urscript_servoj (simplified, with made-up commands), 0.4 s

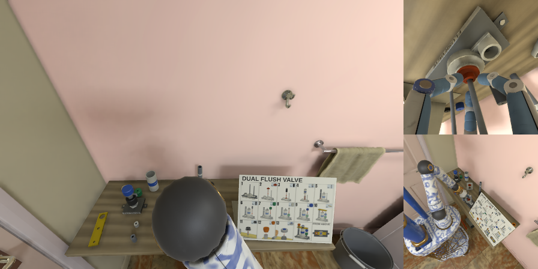R joints -73 27 -44 141 -66 5 90, 411 119 75, 44 -16 -88, 89 21 40, 27, tips 0 -23 146, 18 11 146, -19 10 146. Torso joints 531. Base. Camera 29 150 775, 83 -1 -55, -2 -100 0
servoj([-1.2747, 0.4779, -0.7596, 2.4631, -1.1439, 0.0795, 1.5716])
rq_move(206)
set_thumb([0.000, -0.023, 0.146])
set_index([0.018, 0.011, 0.146])
set_middle([-0.019, 0.010, 0.146])
set_torso([0.531])
set_base([0.000, 0.000, 0.0000])

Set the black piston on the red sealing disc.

servoj([-1.2670, 0.4685, -0.7514, 2.4627, -1.1405, 0.0900, 1.5630])
rq_move(191)
set_thumb([0.000, -0.026, 0.147])
set_index([0.022, 0.013, 0.147])
set_middle([-0.022, 0.013, 0.147])
set_base([0.000, 0.000, -0.0002])
